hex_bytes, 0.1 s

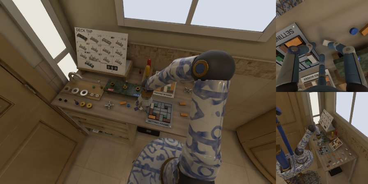R 39 704 402, -6 100 7, -37 -9 93, 38, tips 0 -27 147, 23 13 147, -23 13 147. Base. Camera 751, 0 80 60, 100 0 0

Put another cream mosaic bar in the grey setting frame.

82384081A8017FC74DBBB800800800800800800800800800800800800
